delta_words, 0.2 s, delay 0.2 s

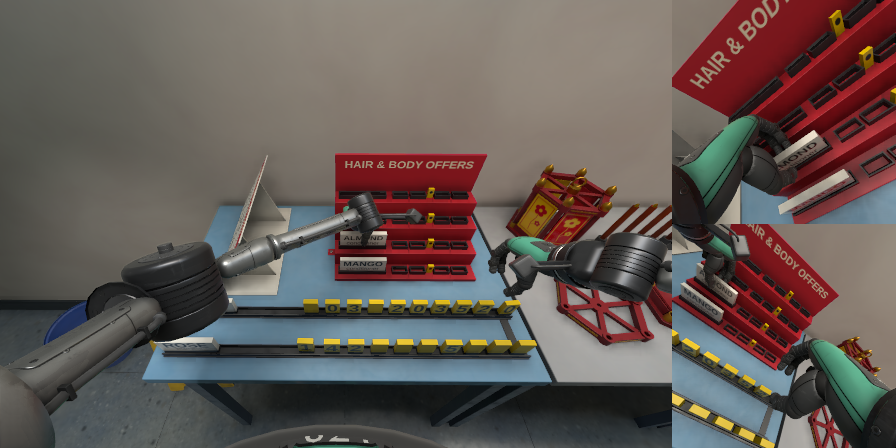R 329 462 297, 0 100 1, 0 -1 100, 35, tips 15 22 124, 23 72 125, 6 72 125, -10 40 66, -21 39 60. L 75 555 496, 0 100 5, -3 5 -100, 24, tips 15 -24 124, 23 -66 124, 6 -61 122, -10 -41 61, -22 -40 55. Base. Head 0 46. Camera 669, 0 72 70, 100 0 0

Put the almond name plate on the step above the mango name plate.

R down 1 away 2 tipaway 0 close 1t500500500m501500500r500500500l500500501 L left 2 up 19 away 3 tipnear 1 open 13t500499500i501494501m501479505r500500503l500500503 B500500500
